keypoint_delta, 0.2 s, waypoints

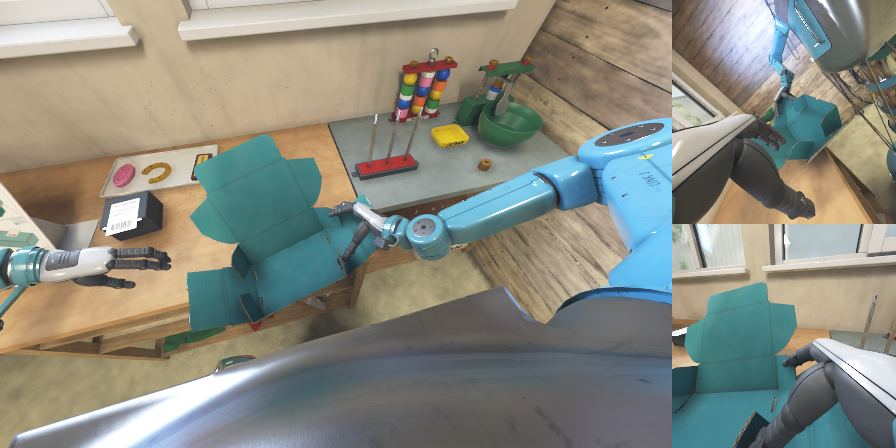R 6 488 290, -69 72 -8, -21 -10 97, 96, tips 15 -23 119, 21 101 126, 7 111 127. L -404 460 169, 35 93 14, -87 38 -31, 85, tips 15 3 124, 21 -98 126, 4 -97 126. Base. Head -15 57. Camera 609, 0 84 54, 100 0 0

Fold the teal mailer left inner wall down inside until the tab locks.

R502514517499500501500500501t500500500i500502500m490490500 L548479513454499492482522498t500509499i500492499m500490500
